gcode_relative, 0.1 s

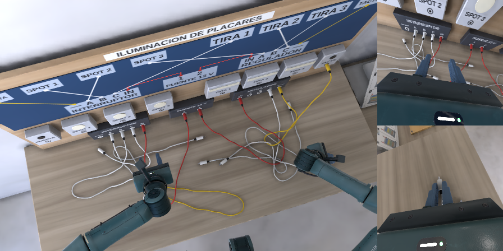R 402 -507 28, -5 -71 -71, -100 8 0, 11. L 550 128 184, 71 1 -70, 1 -100 0, 44. Base. Camera 334 63 1269, 26 -8 -96, -27 -96 0

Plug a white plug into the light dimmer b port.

T1 G91 G1 X6.1 Y4.7 Z8.9 A0.0 B0.0 C3.1 S0.0
